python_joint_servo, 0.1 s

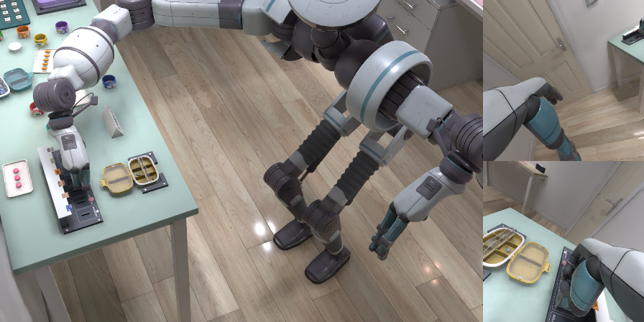R joints 118 52 -84 87 111 -59 -43, 822 -218 825, 1 3 -100, 33 94 3, 7, tips 24 38 133, 26 78 135, 9 54 93. L joints -10 71 92 132 94 -98 24, 420 511 1088, 0 0 -100, -100 0 0, 119, tips 21 14 152, 30 -130 154, 6 -130 154. Torso joints 286. Base. Camera 1146 823 2066, -44 -50 -74, -79 62 4
right.servo_j([2.062, 0.903, -1.474, 1.519, 1.930, -1.022, -0.754])
right.gripper.move(0.007)
right.move_thumb(0.024, 0.038, 0.133)
right.move_index(0.026, 0.078, 0.135)
right.move_middle(0.009, 0.054, 0.093)
left.servo_j([-0.181, 1.244, 1.607, 2.308, 1.642, -1.705, 0.416])
left.gripper.move(0.119)
left.move_thumb(0.021, 0.014, 0.152)
left.move_index(0.030, -0.130, 0.154)
left.move_middle(0.006, -0.130, 0.154)
torso.move(0.286)
base.move(0.000, 0.000, 0.000)

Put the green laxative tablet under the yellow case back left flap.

right.servo_j([2.059, 0.899, -1.475, 1.518, 1.925, -1.017, -0.751])
right.move_middle(0.009, 0.054, 0.092)
